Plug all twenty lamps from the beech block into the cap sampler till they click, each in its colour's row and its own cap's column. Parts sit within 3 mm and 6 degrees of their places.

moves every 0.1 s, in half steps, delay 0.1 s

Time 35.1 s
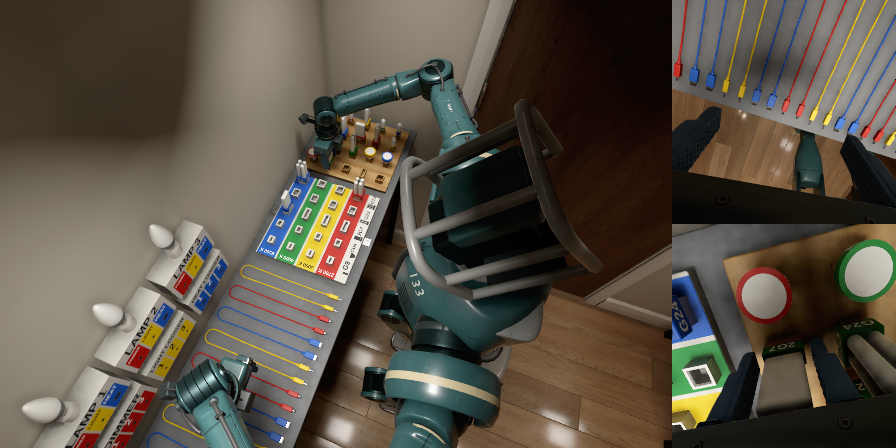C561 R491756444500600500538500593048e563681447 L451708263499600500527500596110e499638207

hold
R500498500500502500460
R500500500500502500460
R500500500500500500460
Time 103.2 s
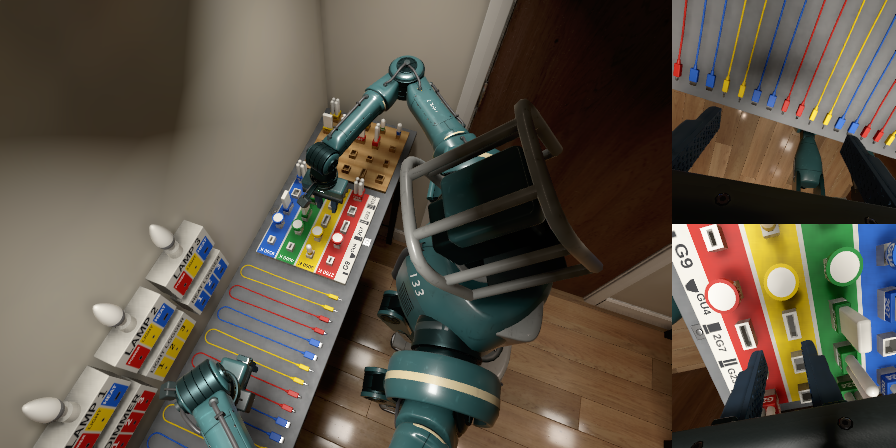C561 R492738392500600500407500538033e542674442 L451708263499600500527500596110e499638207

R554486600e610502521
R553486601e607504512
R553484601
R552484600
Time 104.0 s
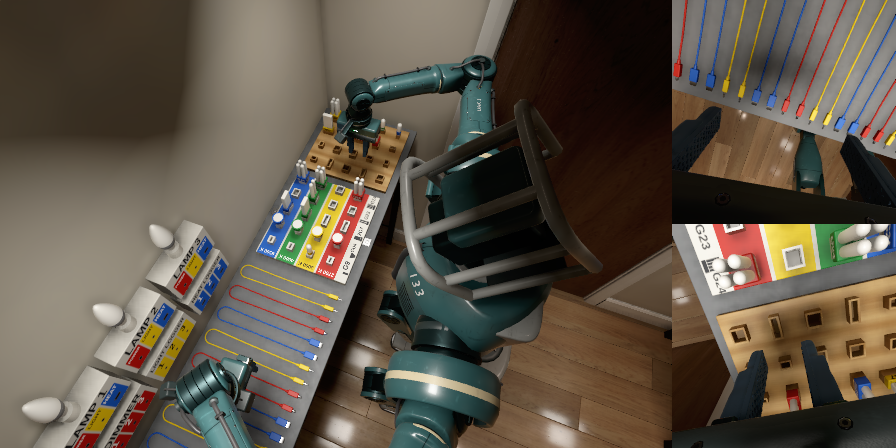C561 R516731437500600499407500538033e590679445 L451708263499600500527500596110e499638207

R552488600
R549494594
R545504585
R535516563502502499500
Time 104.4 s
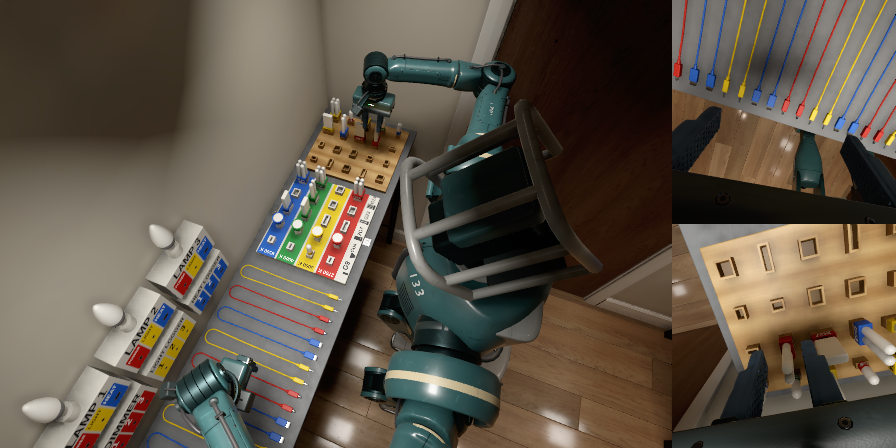C561 R527730457500600499407500538033e600681442 L451708263499600500527500596110e499638207

R521524539
R508518518
hold
hold
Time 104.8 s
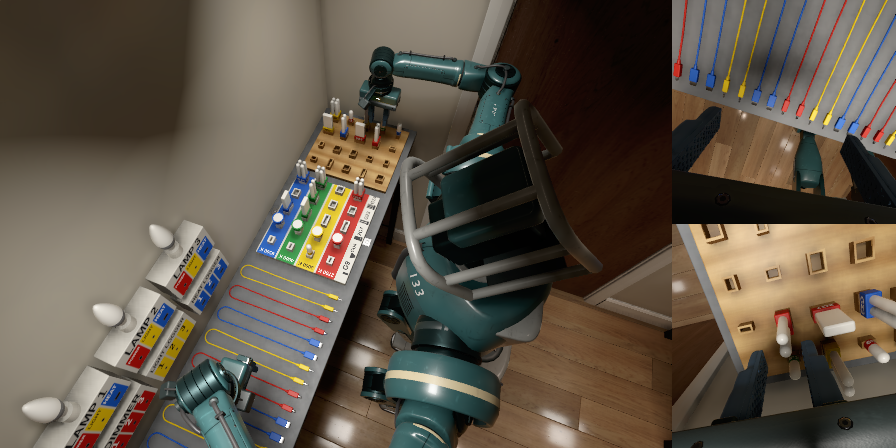C561 R530733463500600500408500539033e601681441 L451708263499600500527500596110e499638207

hold
hold
R499536498e499506498
R499570498e502506499
R499586498e498502501
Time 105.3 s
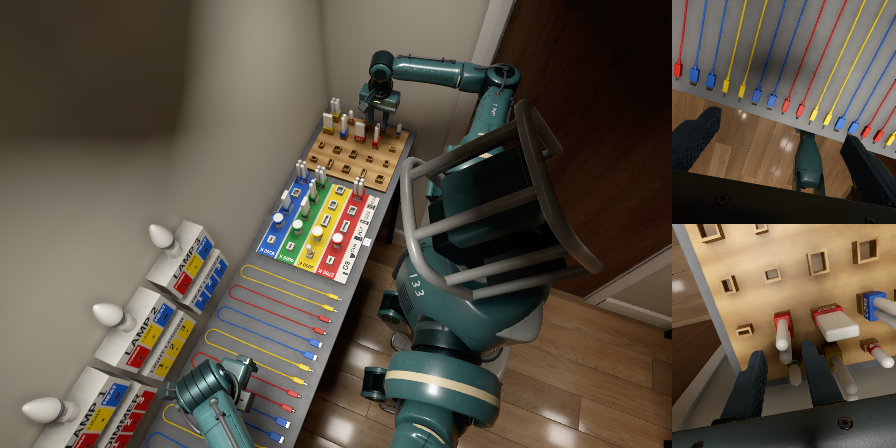C561 R530738462500600500408500539033e601682441 L451708263499600500527500596110e499638207

R500582500501498502500
R500564500
R500540500
R500520500
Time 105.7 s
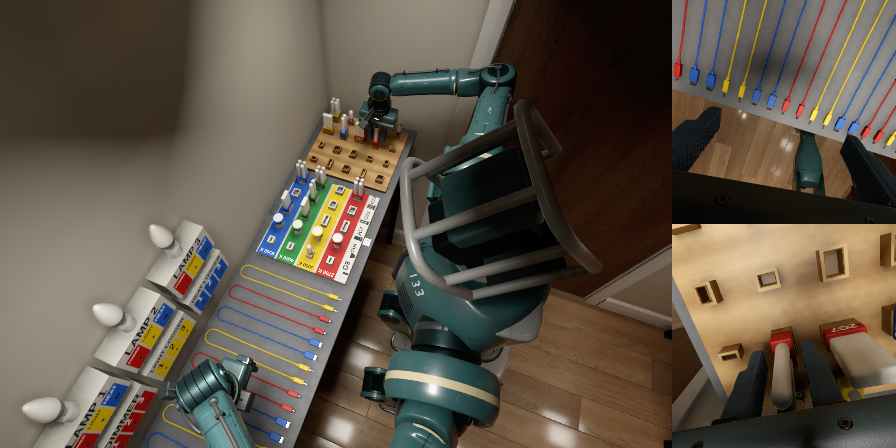C561 R529753462500600500407500538033e600682442 L451708263499600500527500596110e499639207

hold
hold
hold
R500498500500500500468
hold
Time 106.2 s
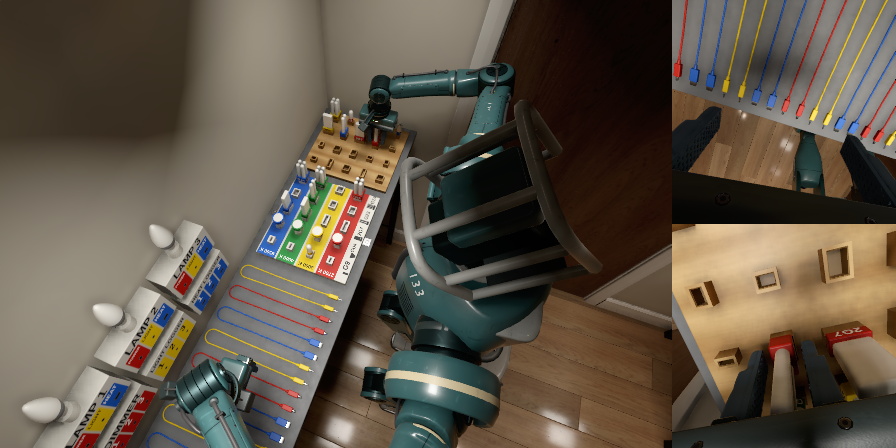C561 R529755462500600501407499538030e599681442 L451708263499600500527500596110e499638207

hold
hold
hold
hold
R500484500
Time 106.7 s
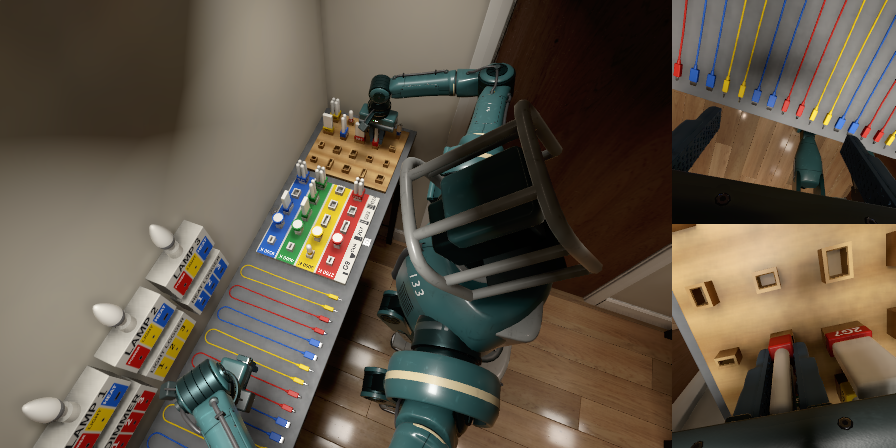C561 R529755462500600501407499538019e599681442 L451708263499600500527500596110e499638207

R500456500
R498428492
R492410479
R485410458
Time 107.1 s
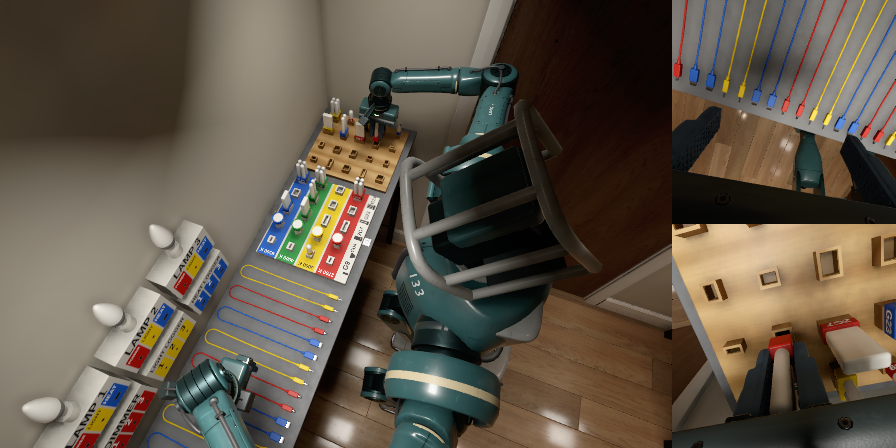C561 R529744461499600501407499538019e601681441 L451708263499600500527500596110e499638207

R478424434
R471444415
R468462405
R466476399
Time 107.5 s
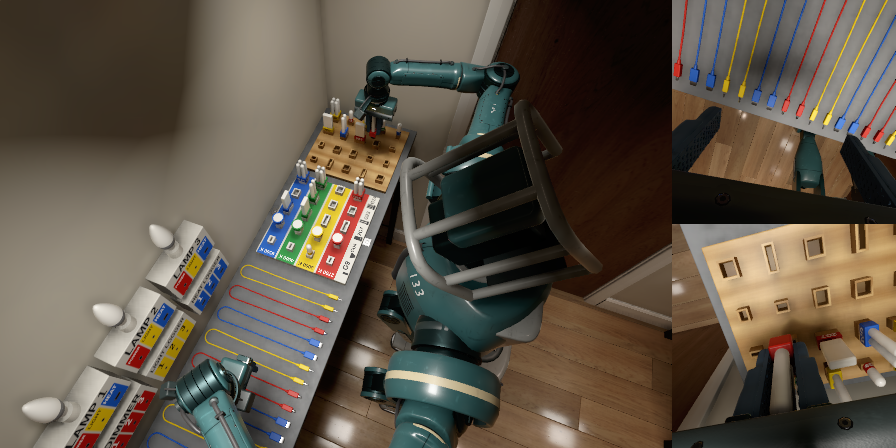C561 R525730449500600501407499538019e599681442 L451708263499600500527500596110e499638207

R464482396
R464484396
R464486396
R466492395e422478513 Le500498500
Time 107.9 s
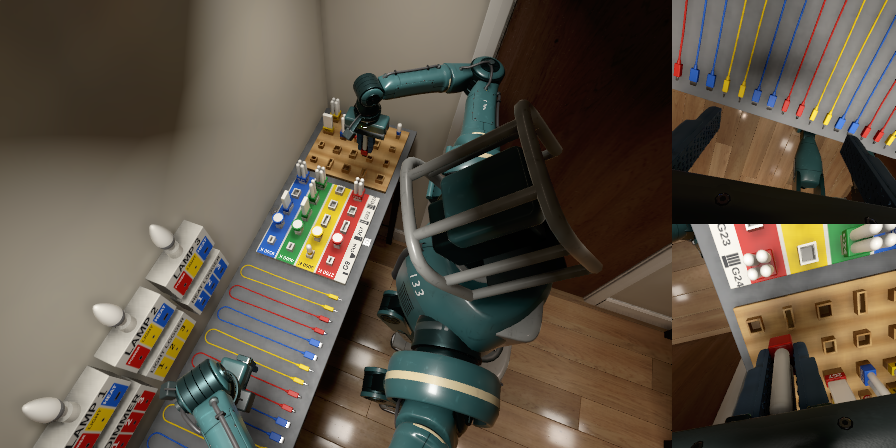C561 R516725424500600501407499538019e585678446 L451708263499600500527500596110e499638207

R465502397e412472508
R469522407
R474554420497500499500
R481578444
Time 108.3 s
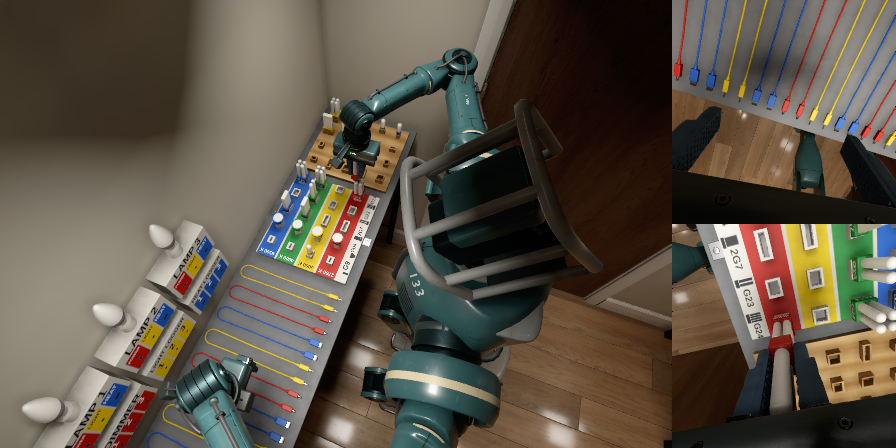C561 R509727403500600501407500538019e567674447 L451708263499600500527500596110e499638207

R491588473
R498580492
R500564500
R500540500
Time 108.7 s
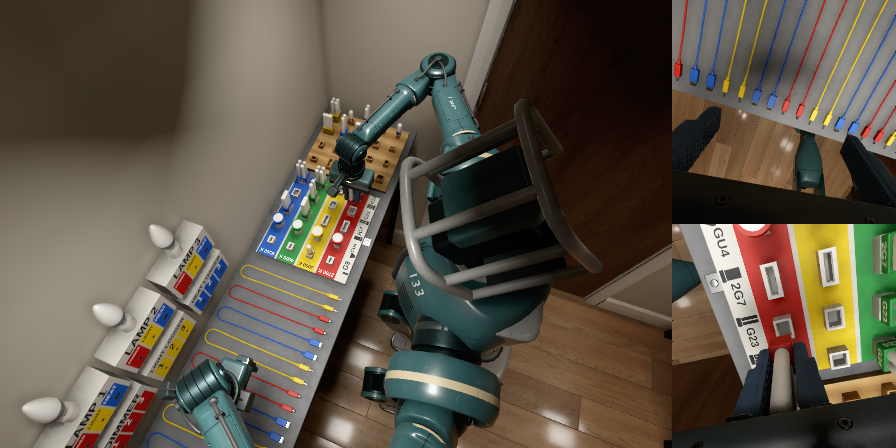C561 R508743398500600500407500538019e562677447 L451708263499600500527500596110e499638207

R500518500
hold
hold
R500504500
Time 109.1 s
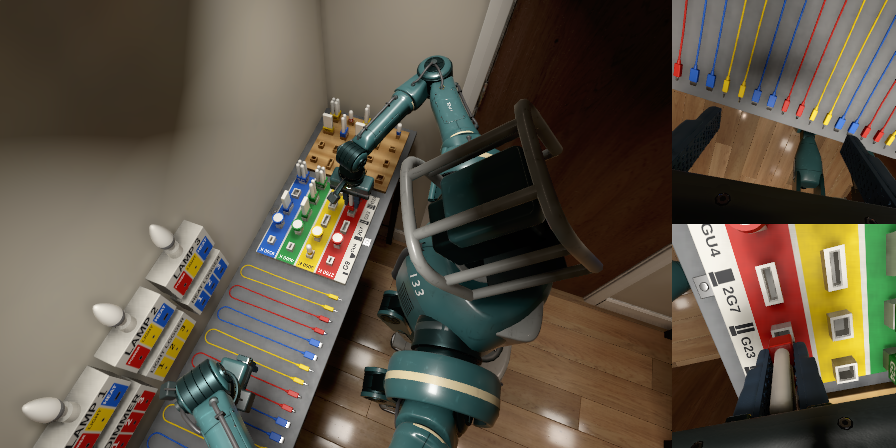C561 R508748398500600500407500538019e562679447 L451708263499600500527500596110e499638207

R500508500
R500514500
R500518500
R500524500
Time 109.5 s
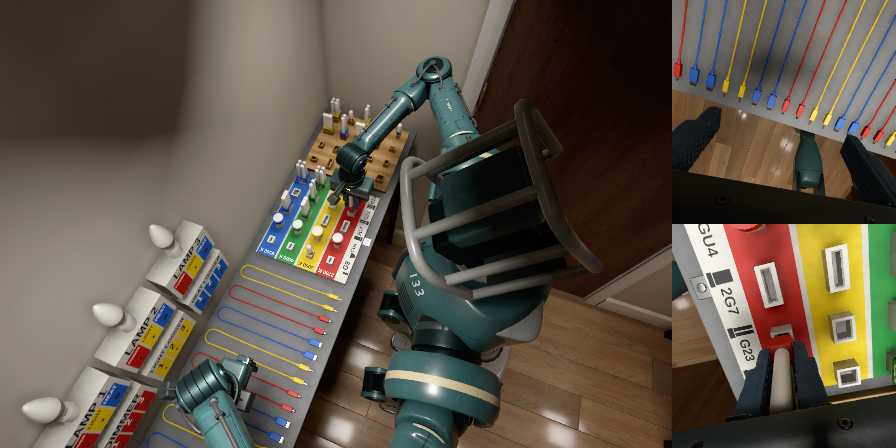C561 R507751398500600500407500538019e561680447 L451708263499600500527500596110e499638207

R500528500
R500530500
R500530500e490500499
R500532500500500500500e490500499
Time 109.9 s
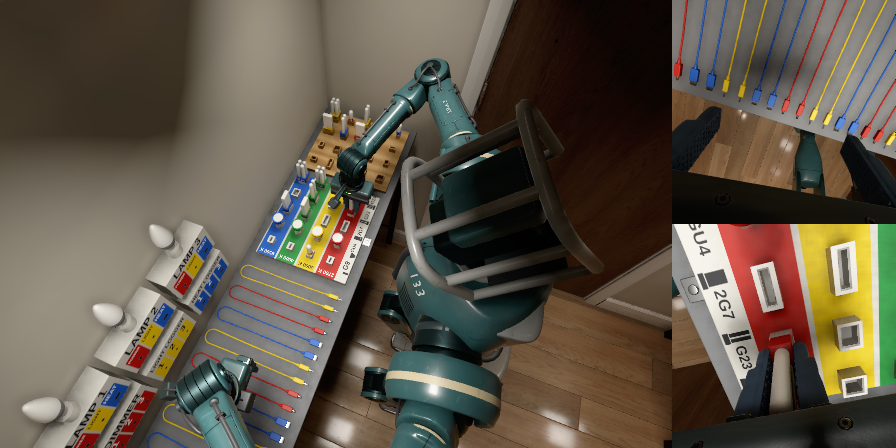C561 R508754398500600501407499538019e560680447 L451708262499600500528500596110e499638207

Re495510499
hold
hold
R500514500
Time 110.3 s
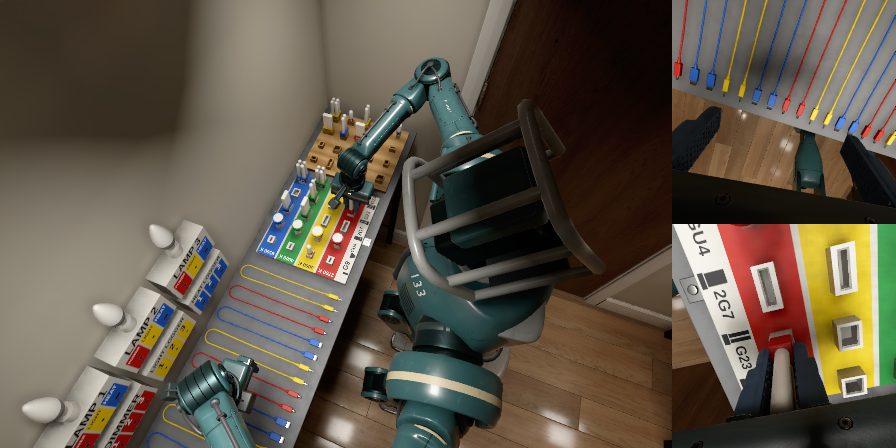C561 R508754398499600501407499538019e560680447 L451708262499600500527500596110e499638207

R500500500
R500496500
hold
hold
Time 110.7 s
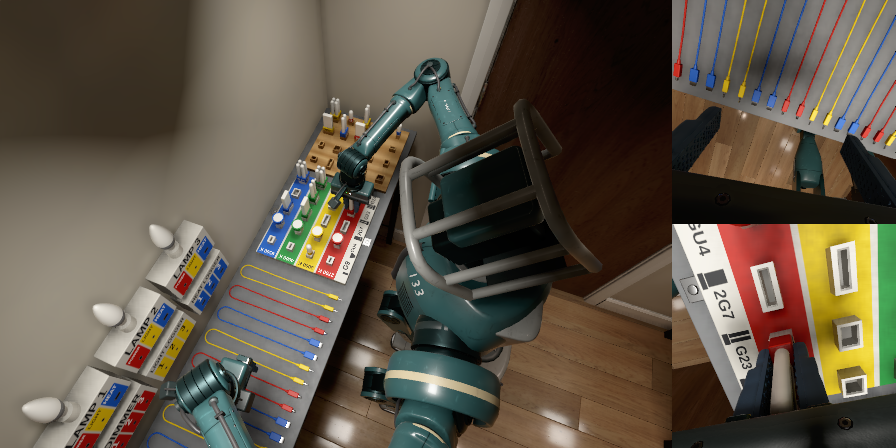C561 R508754398499600501407499538019e560680447 L451708263499600500527500596110e499638207

hold
R500496500500500500529
hold
hold
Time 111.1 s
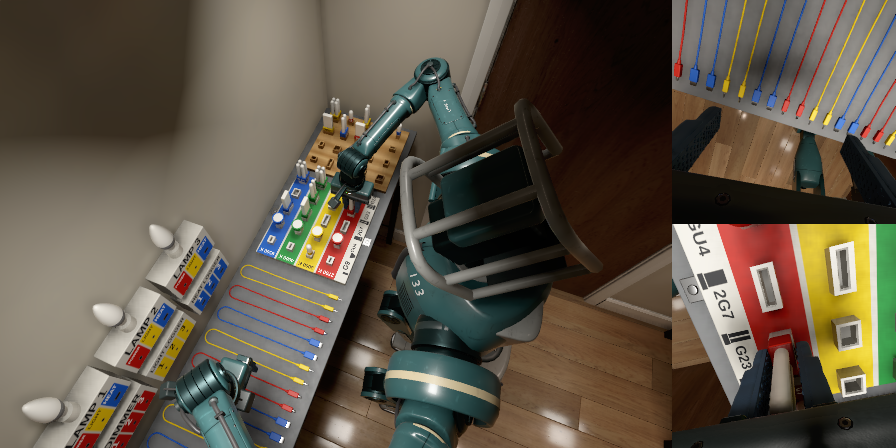C561 R507754398499600501407499538033e561680447 L451708263499600500527500596110e499638207

hold
hold
hold
R500496500
R500474500
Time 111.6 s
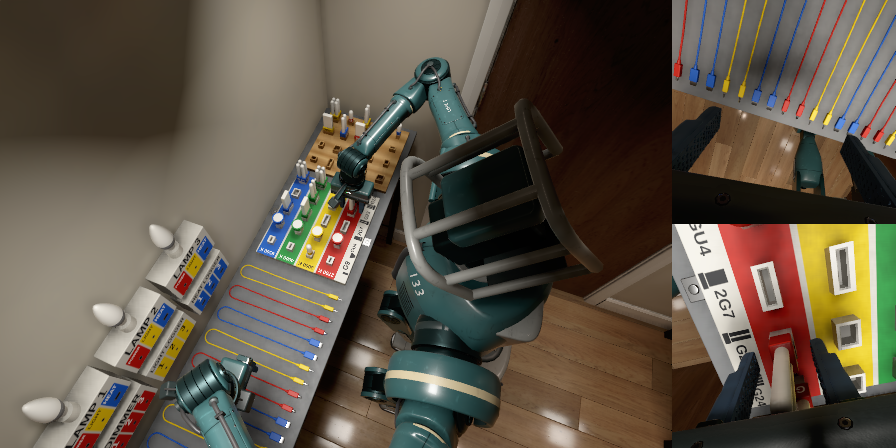C561 R508754398499600501407499538048e561680447 L451708263499600500527500596110e499638207

R499448503
R502426515
R504418535
R507430559
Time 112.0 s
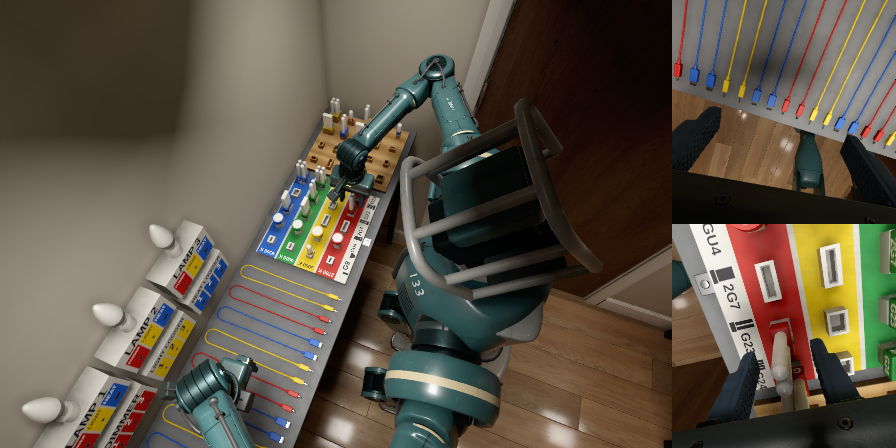C561 R508741400499600501407499538048e566677448 L451708263499600500527500596110e499638207

R510450580
R512472595
R512488600
R513500601
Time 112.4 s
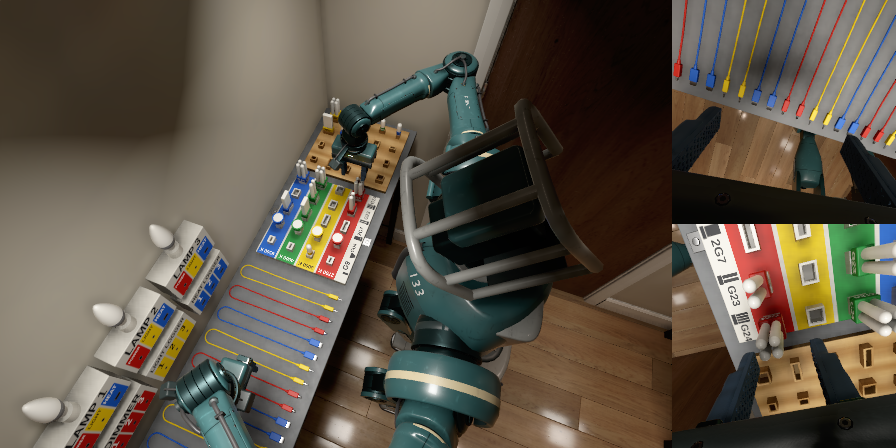C561 R510732417499600500407499538048e580677447 L451708263499600500527500596110e499638207

R512504600
R512504602
R512502602
R512502602
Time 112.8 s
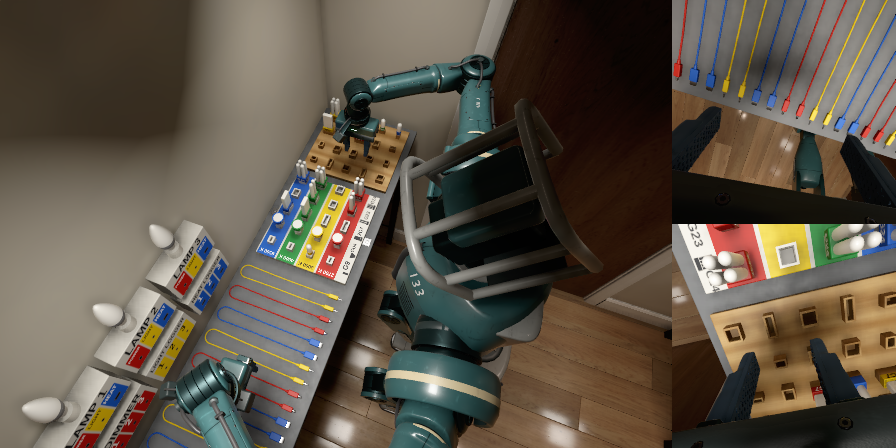C561 R513732439500600500407499538048e588678446 L451708263499600500527500596110e499638207

R512504600501502497500
R512504591
R508502581500500500500
R507502563
